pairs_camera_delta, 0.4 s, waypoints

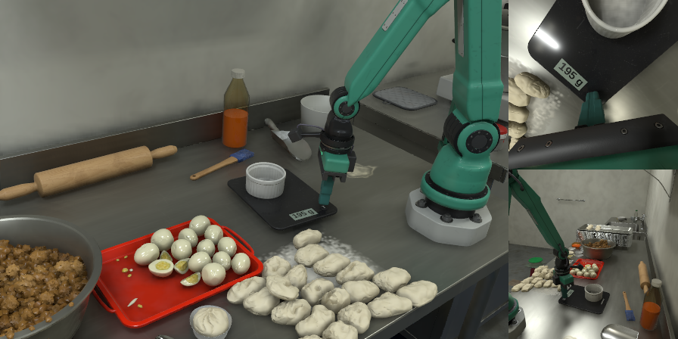R 151 62 1116, -12 87 48, 2 -48 88, 0. Camera 619, 7 -88 -48

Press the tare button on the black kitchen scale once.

position x=+0 y=+10 z=+4 rotation rx=+0.1 ry=+0.0 rz=+0.0
